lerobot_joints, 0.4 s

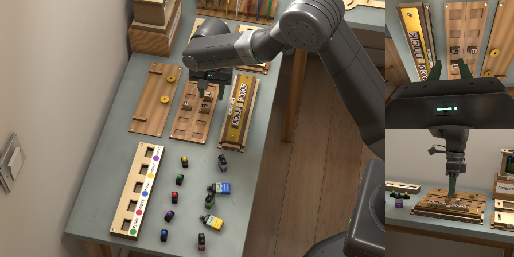R joints 10 53 73 0 54 -111, 613 -167 63, 0 0 -100, 98 19 0, 40. Torso joints 464. Camera 250 849 1432, 22 -53 -82, -93 -36 -2
{"j1.pos": 10.3, "j2.pos": 52.8, "j3.pos": 73.4, "j4.pos": -0.1, "j5.pos": 54.0, "j6.pos": -111.4, "grip.pos": 37, "t1.pos": 464.5}

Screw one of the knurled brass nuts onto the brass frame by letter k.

{"j1.pos": 7.5, "j2.pos": 62.3, "j3.pos": 54.7, "j4.pos": 0.2, "j5.pos": 62.6, "j6.pos": -113.0, "grip.pos": 37, "t1.pos": 464.5}
